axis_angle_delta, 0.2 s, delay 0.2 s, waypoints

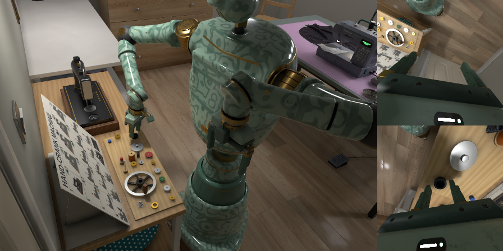R 289 -315 39, 6 -8 -99, 89 45 1, 45. L 338 258 381, 0 0 -100, 0 100 0, 110. Base. Camera 802 599 940, -53 -57 -63, -77 64 7

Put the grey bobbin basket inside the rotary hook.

right position: 0.1 -0.1 -1.0
left position: 0.0 0.0 -0.1; rotation: -0.12 0.98 0.19 0.3
base: 0.0 0.0 0.0
